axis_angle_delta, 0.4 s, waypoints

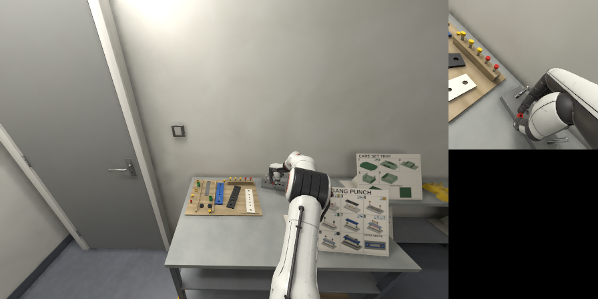R 713 -411 80, 1 0 -100, 100 -6 1, 1, tips 21 50 176, 23 80 178, 9 63 92, -14 59 82, -31 58 74. Base. Camera 30 129 756, 85 -24 -46, -27 -96 0

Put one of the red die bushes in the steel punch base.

position: 1.2 -8.1 -0.9; rotation: -0.13 -0.22 0.97 3.2; gripper: 0.0; thumb: 0.0 0.7 -0.2; index: 0.1 -0.5 -0.2; middle: 0.0 0.0 0.0; ring: 0.0 0.0 0.0; little: 0.0 0.0 0.0
base: 0.0 0.0 0.0
